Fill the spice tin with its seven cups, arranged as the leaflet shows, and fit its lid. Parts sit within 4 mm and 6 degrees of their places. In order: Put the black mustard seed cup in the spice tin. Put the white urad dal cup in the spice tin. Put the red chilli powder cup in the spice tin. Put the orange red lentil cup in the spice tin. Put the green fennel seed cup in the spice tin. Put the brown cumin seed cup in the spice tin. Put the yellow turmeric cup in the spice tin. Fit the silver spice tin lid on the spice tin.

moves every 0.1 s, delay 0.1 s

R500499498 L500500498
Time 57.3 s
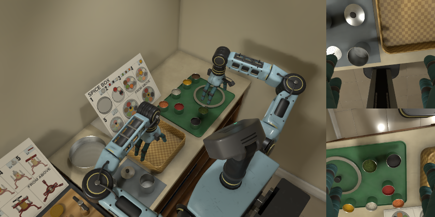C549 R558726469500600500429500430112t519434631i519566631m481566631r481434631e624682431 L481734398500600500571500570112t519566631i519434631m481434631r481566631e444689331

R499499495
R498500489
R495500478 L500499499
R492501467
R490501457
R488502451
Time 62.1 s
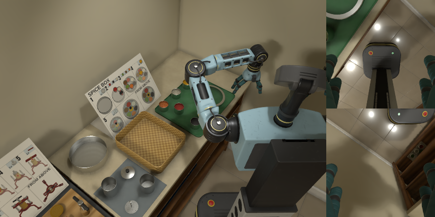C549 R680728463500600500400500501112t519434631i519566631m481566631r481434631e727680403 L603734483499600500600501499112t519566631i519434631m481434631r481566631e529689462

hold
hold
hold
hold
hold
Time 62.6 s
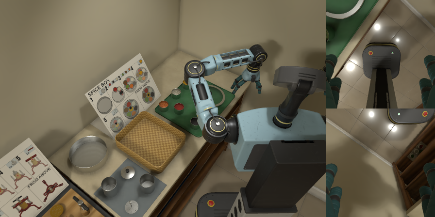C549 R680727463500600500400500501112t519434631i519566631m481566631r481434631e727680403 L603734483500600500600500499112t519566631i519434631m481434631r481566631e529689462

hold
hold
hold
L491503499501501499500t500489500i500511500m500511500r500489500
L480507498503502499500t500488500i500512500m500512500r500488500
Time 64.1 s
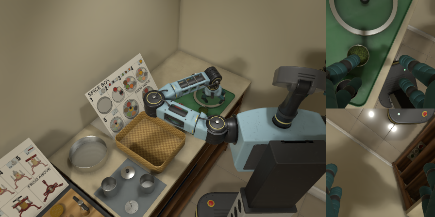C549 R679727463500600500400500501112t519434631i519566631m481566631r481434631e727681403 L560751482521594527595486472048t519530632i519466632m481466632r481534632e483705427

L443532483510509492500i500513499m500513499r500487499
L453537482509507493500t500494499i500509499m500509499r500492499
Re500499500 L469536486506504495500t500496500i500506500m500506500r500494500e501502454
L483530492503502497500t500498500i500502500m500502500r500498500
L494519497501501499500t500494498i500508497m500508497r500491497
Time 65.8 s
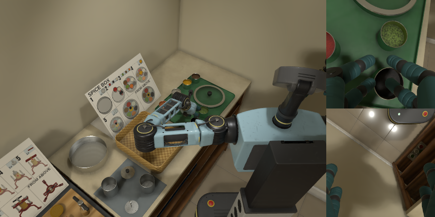C549 R679727463500600500400500501112t519434631i519566631m481566631r481434631e727680403 L536770476538585537588479457014t519515631i519485631m481485631r481515631e477708391

L494520498
L496519498
L498514498
L500508499
hold
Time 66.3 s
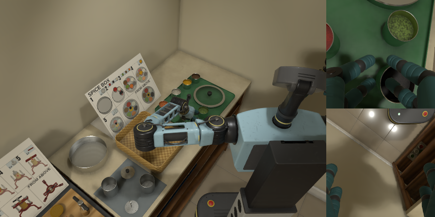C549 R679727463500600500400500501112t519434631i519566631m481566631r481434631e727680403 L534778475538585537588479457014t519515631i519485631m481485631r481515631e477708392

hold
L500500499
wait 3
Lm500513495r500487495
hold
Lm500513494r500487494
Lm500512493r500488493
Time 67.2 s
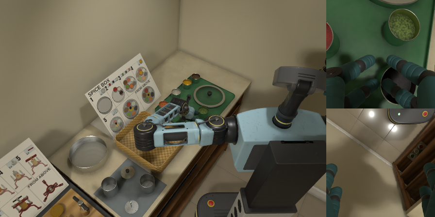C549 R679727463500600500400500501112t519434631i519566631m481566631r481434631e727680403 L534778475538585537588479457014t519515631i519485631m481492628r481507628e477708392

hold
Lr500488494
hold
hold
Lm500511495
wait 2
L500490499
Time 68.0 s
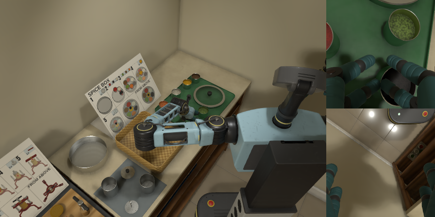C549 R679727463500600500400500501112t519434631i519566631m481566631r481434631e727680403 L534778476538585537588479457014t519515631i519485631m481493628r481507628e477708392

L500480499
L499463499500498500500
L495452498500496500500
L480452495500492500500
L463460493500490500500e506501465
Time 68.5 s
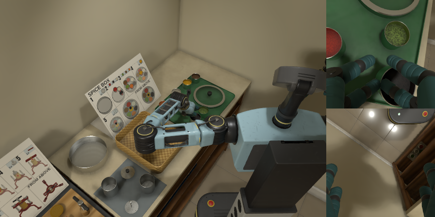C549 R679727463500600500400500501112t519434631i519566631m481566631r481434631e727680403 L533766475537585538589480460014t519515631i519485631m481493628r481507628e477707389

L448473487500487499500e512503458
L441482483500486499500e515506456
L438489478500485500500
L438493475500484500500
L438496474500484500500
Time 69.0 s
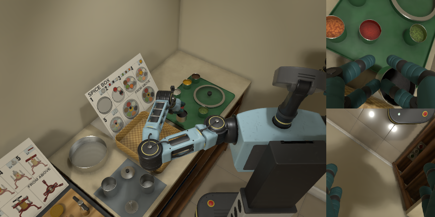C549 R679727463500600500400500501112t519434631i519566631m481566631r481434631e727680403 L511756470529584545595479478014t519515631i519485631m481493628r481507628e482708371

L438497473499483500500e519502468
L438498473499482501500e518504473
L439499472499481501500
L439500472500481501500
L439501471500481500500
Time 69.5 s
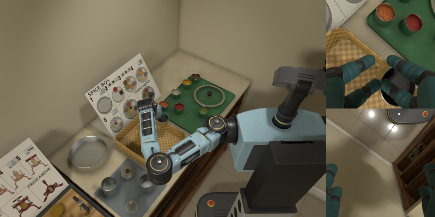C549 R679727463500600500400500501112t519434631i519566631m481566631r481434631e726680403 L484755459517585551598479503014t519515631i519485631m481493628r481507628e490709357

L438500471500481500500
L438500471499481500500e507501492
L439500472499481501500e504503496
L439500472499481501500
L439500472500481501500
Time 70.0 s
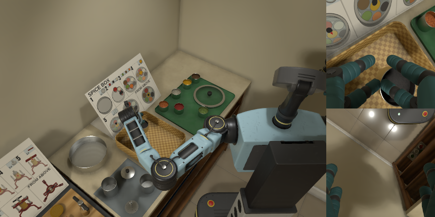C549 R679727463500600500400500501112t519434631i519566631m481566631r481434631e727680403 L458755447503585553593478529014t519515631i519485631m481493628r481507628e494709352

L439500471500481501500
L439500471500482501500
L439500472499482501500e492499509
L439503472499483501500e488502514
L439506473499484501500e488505516
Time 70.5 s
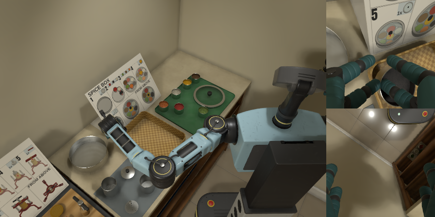C549 R679727463500600500400500501112t519434631i519566631m481566631r481434631e727680403 L431755436489584552582478552014t519515631i519485631m481493628r481507628e493709354

L442512474500486501500
L446518476500487501500
L458520481499490501500
L471517486499493502500
L484511492
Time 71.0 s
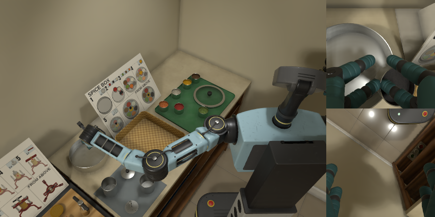C549 R679727463500600500400500501112t519434631i519566631m481566631r481434631e727680403 L409761426481585550572477566014t519515631i519485631m481493628r481507628e487711362

hold
hold
hold
hold
L500504500
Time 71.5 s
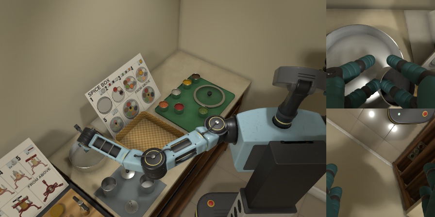C549 R679727463500600500400500501112t519434631i519566631m481566631r481434631e727680403 L406763425478585549571479568014t519515631i519485631m481493628r481507628e486712364

L499511500
L499520500
L499526500
L501528500
L503526500
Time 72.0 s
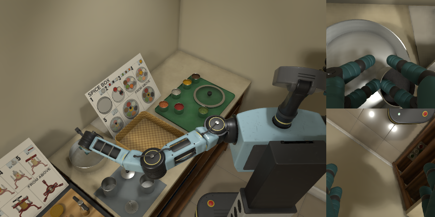C549 R679727463500600500400500501112t519434631i519566631m481566631r481434631e727680403 L405771425478584549571479568014t519515631i519485631m481493628r481507628e485714365

L504520500
L503513499
L502506499
hold
L501500500
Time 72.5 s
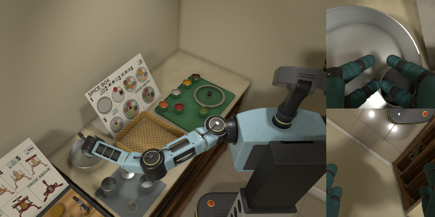C549 R679727463500600500400500501112t519434631i519566631m481566631r481434631e727680403 L406778425478585549571479568014t519515631i519485631m481493628r481507628e485717366

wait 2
Lm500493501r500507501
hold
Lm500493500r500507500
Lm500493501r500507501
Lm500497502r500503502
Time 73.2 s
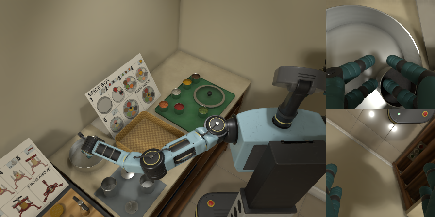C549 R679727463500600500400500501112t519434631i519566631m481566631r481434631e727680403 L406778426478585549571479568014t519515631i519485631m481487628r481512628e485717366

Lm500500502r500500502
hold
Lm500502501
Lr500499501
hold
hold
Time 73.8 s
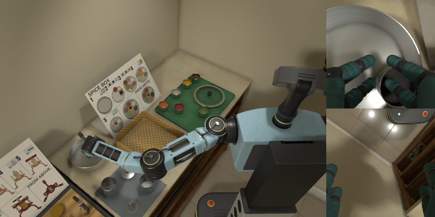C549 R679727463500600500400500501112t519434631i519566631m481566631r481434631e727680403 L406778426478585549571479568014t519515631i519485631m481486631r481514631e485717366

L501491499
L502481500e501497496
L507466505
L515458511500501500500
L528462523
L540473533500502500500
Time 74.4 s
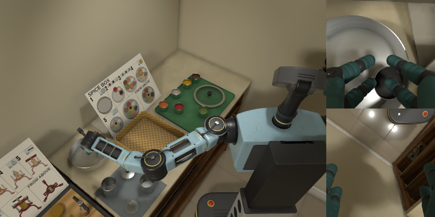C549 R679727463500600500400500501112t519434631i519566631m481566631r481434631e726680403 L409767428478585549571479568014t519515631i519485631m481486631r481514631e487712362

L549485540e507488488
L552491543500502499500e505490492
L552495545501503499500e501493498
L550497547501503499500e497493504
L549499548501503499500e494494509
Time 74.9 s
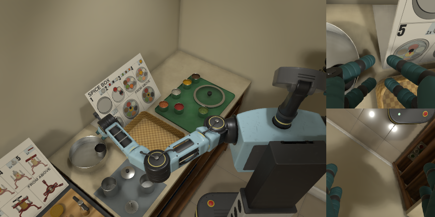C549 R679727463500600500400500501112t519434631i519566631m481566631r481434631e726680403 L426762443479585548572480566014t519515631i519485631m481486631r481514631e489708359

L548500549500503499500
L548500549500503499500
L547500549501503499500
L547500549501503500500
L547500548501503500500e486501530
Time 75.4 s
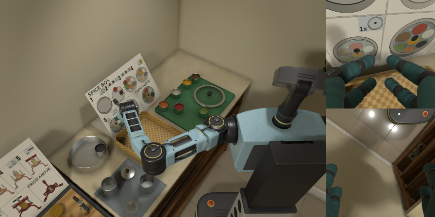C549 R679727463500600500400500501112t519434631i519566631m481566631r481434631e726680403 L447762464481585549574479564014t519515631i519485631m481486631r481514631e485705366

L547500548500503500500e485504536
L546500548500503500500e486506539
L546500549500503500500
L546501548501503500500
L547502548501503500500
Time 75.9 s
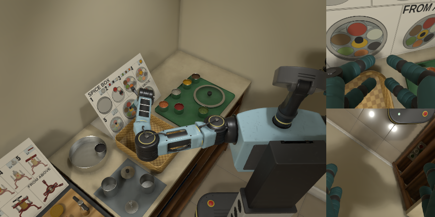C549 R679727463500600500400500501112t519434631i519566631m481566631r481434631e727680403 L467762485483585550577480560014t519515631i519485631m481486631r481514631e479706381

L547502548501503500500
L546503548
L546504548500502500500
L546505548500502500500
L546505547501503500500
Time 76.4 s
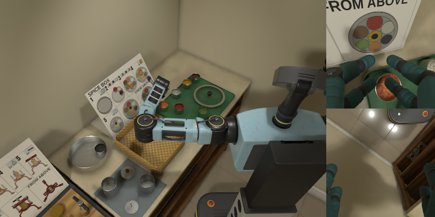C549 R679727463500600500400500501112t519434631i519566631m481566631r481434631e727680403 L487764506485585550579480558014t519515631i519485631m481486631r481514631e477708404

L545508546
L541511542501502500500
L531516531
L519517518
L508513507
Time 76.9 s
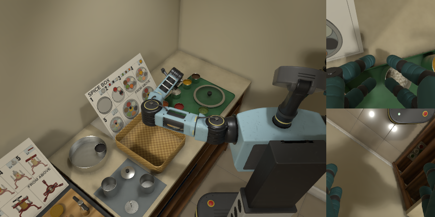C549 R679727463500600500400500501112t519434631i519566631m481566631r481434631e727680403 L505768525487585551581480555014t519515631i519485631m481486631r481514631e483712427

hold
hold
hold
hold
L501508499
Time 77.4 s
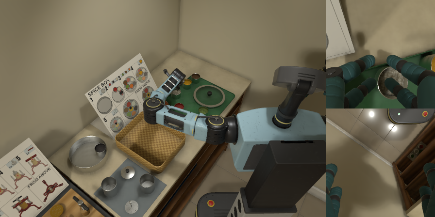C549 R679727463500600500400500501112t519434631i519566631m481566631r481434631e727680403 L507771527487585551581479555014t519515631i519485631m481486631r481514631e485713429

L501515499
L501520498
L501517499e502500504
L501512498e501500502
hold
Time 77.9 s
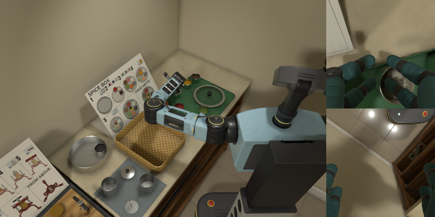C549 R679727463500600500400500501112t519434631i519566631m481566631r481434631e727680403 L507778527487585551581479555014t519515631i519485631m481486631r481514631e485714430

hold
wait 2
Lm500509498
Lm500513495
Lm500513494r500487495
Lm500513494
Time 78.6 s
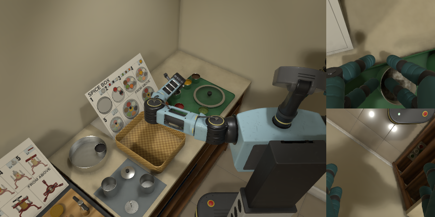C549 R679727463500600500400500501112t519434631i519566631m481566631r481434631e727681403 L508778527487585551581479555014t519515631i519485631m481492629r481514631e485714430

Lm500512493
Lm500512493
hold
hold
hold
